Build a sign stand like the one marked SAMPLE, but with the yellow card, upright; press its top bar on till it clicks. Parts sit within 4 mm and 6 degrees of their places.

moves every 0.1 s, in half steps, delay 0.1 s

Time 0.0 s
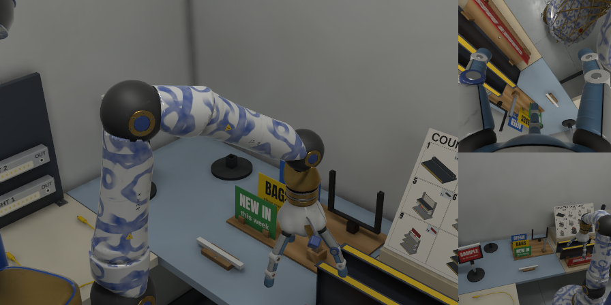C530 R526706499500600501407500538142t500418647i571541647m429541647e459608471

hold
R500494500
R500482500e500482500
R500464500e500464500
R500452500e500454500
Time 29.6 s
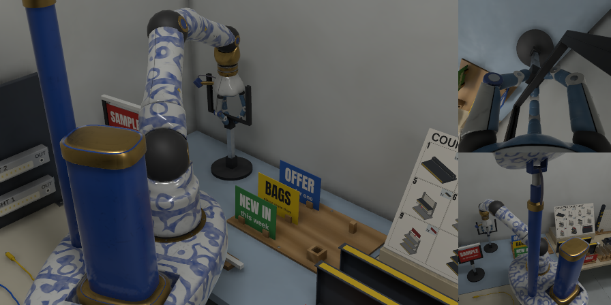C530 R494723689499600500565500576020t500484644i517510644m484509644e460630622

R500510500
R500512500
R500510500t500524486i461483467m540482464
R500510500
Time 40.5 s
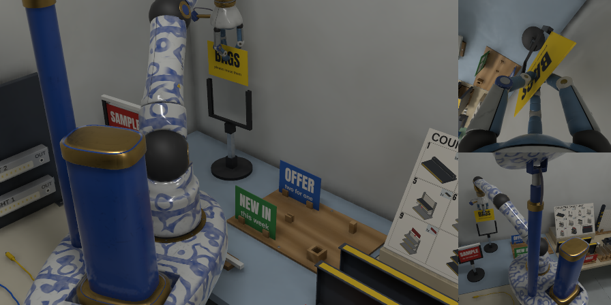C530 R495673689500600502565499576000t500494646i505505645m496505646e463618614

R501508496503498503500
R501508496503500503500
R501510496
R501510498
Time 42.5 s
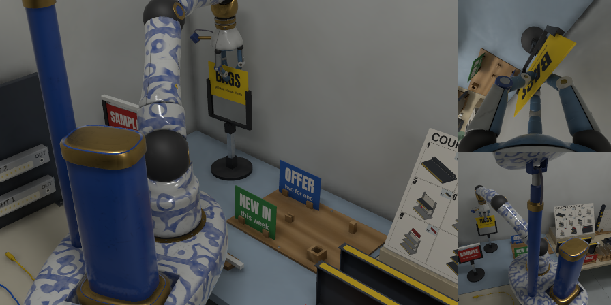C530 R495690689501600501565499576000t500494646i505505645m496505646e459620615

R498566499
R499550498t500528480i469481470m531480469
R501528498t500510494i488492492m512492491
Rt500499500i500500501m499500500
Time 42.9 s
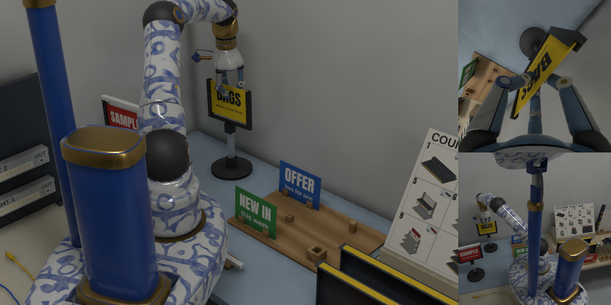C530 R494704689501600501565499576000t500493646i505505645m495505646e458623617

Rt500499500i501500500m499500500
Rt500499499i501501499m499501499
Rt500499499i502501499
R500500500t500495499i505502499m495502499
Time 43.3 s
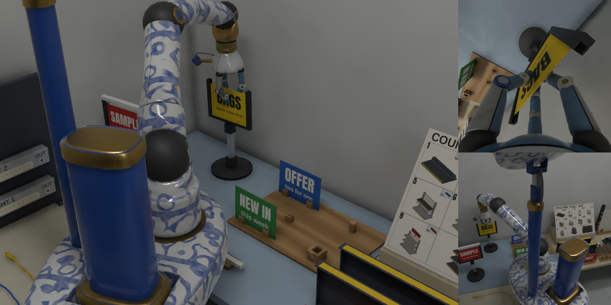C530 R495705689501600501565499576003t500490647i507506646m493506647e458623618

Rt500493500i506502501m494502500
Rm494502501
Rt500497501i504501502m496501501
hold
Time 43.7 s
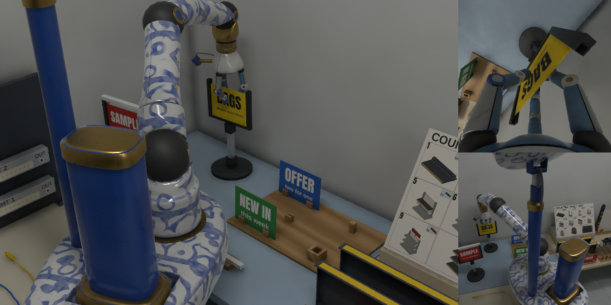C530 R495705689501600501565499576014t500484646i512508646m488508646e458623618

hold
R500480500t500495500i505502500m495503500
R500458500
R500432500i504502500m496502500
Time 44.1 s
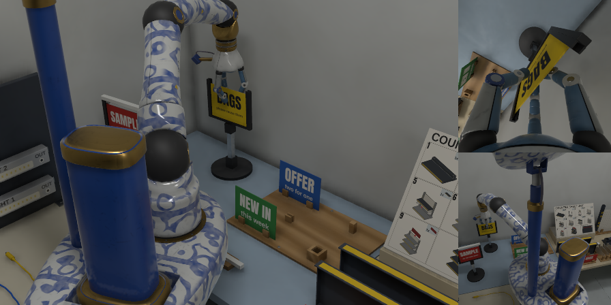C530 R495703689501600501565498576022t500480647i516509647m484510646e458623617

R501418496
R504422468
R507440435500502500500t500497500i503501500m497501500
R511472409500504500500t500492500i507504500m493504500
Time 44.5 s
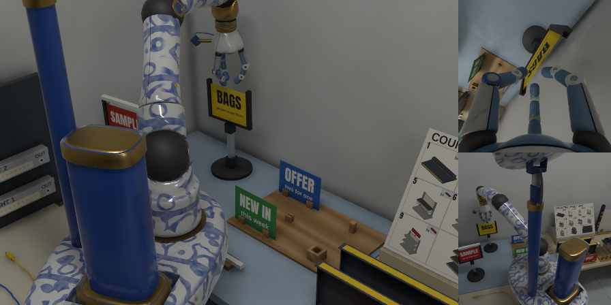C530 R495688684501600502565498576027t500478647i519511647m481511646e459617613

R513500395e481438432
R512522391498502501500i505503500
R512532391498504501500
R512540393
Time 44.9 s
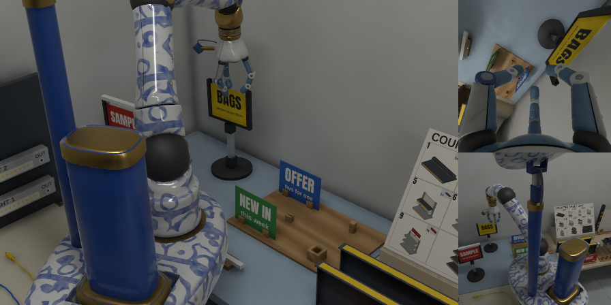C530 R497688663500600502567498575042t500470647i525515647m475515646e455604598

R513544395496504499500
R512548399496504499500
R511552401
R511558401498504501500
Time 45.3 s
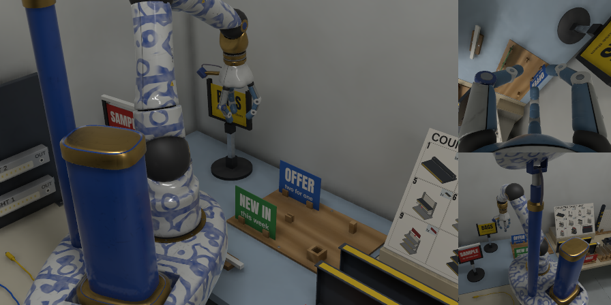C530 R500698642501600501569499573043t500470647i526515647m474515646e457596586

R512558405
R511562407498504499500
R511562409498504499500
R511566409
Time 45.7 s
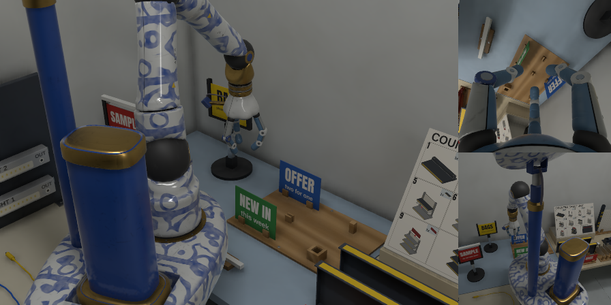C530 R502711622500600501570499571043t500470647i526515647m474515646e460593580

R510566413498504499500
R508564417498504499500
R508560425e530512524
R507548442499502502500
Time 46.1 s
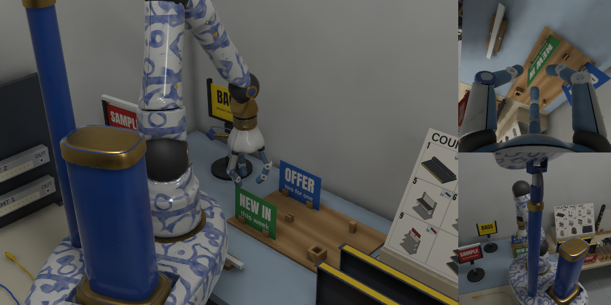C530 R504725605500600500572500569043t500470647i526515647m474515646e465594581

R506534460
R503518478500502500500
hold
hold
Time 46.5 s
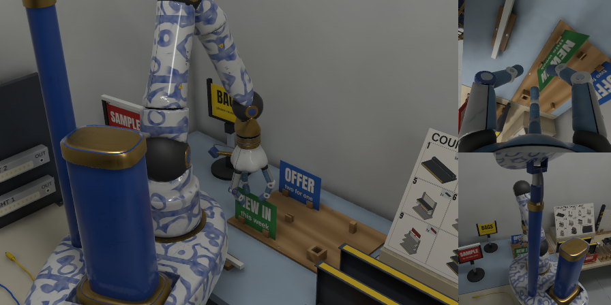C530 R505731597500600500573500569043t500470647i526515647m474515646e471596584

hold
hold
R500500500 B495504500
B485509500
B475516500
